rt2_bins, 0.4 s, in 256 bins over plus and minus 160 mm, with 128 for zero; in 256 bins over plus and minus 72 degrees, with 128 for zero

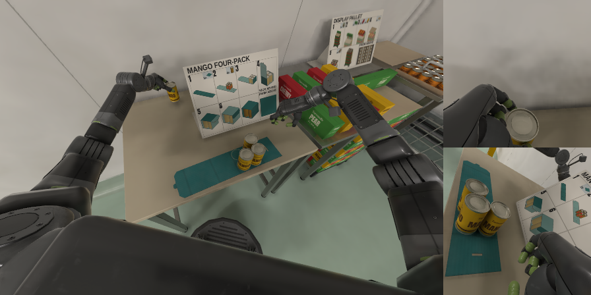R 546 -140 93, -1 4 -100, -4 100 4, 17, tips 17 25 106, 17 70 108, 6 44 75, -10 40 66, -21 39 60. L 694 411 109, 46 -53 -71, -76 -65 0, 32, tips 14 -15 124, 15 -78 125, 6 -45 63, -10 -42 56, -22 -42 51. Base. Head 12 54. Camera 84 17 555, 55 12 -83, 20 -98 -1

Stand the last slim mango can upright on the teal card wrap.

0 128 128 128 128 128 128 209 128 128 128 128 128 128 128 128 128 128 128 128 128 128 128 66 108 131 128 128 110 210 128 128 128 128 128 128 128 128 128 128 128 128 128 128 128 128 128 128 128 128
